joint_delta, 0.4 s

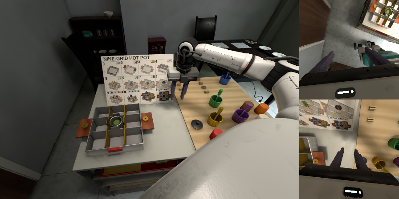R joints 59 71 -57 97 -99 94 56, 439 -431 131, 0 0 -100, -55 -84 0, 42. L joints -1 130 40 100 -40 111 -145, 301 322 497, 0 0 -100, 0 -100 0, 128. Torso joints 400. Base. Head -34 45. Camera 137 -46 572, 59 -40 -70, -57 -82 0

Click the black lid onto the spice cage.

R494527504525513497473500 L501500500500500500500500 B500500500 E501500
